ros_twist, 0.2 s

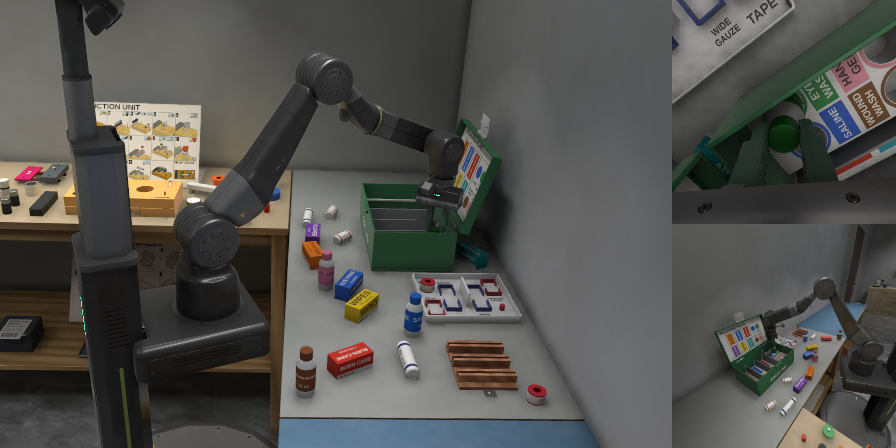R 666 -16 908, 0 0 -100, -62 79 0, 24. Base. Camera -279 -1318 1642, 41 81 -42, 90 -43 4

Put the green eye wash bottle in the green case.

twist: {linear: {x: 0.000, y: 0.000, z: -0.021}, angular: {x: 0.00, y: 0.00, z: 0.00}}
gripper: {position: 0.019}
cmd_vel: {linear: {x: 0.000, y: 0.000}, angular: {z: 0.00}}
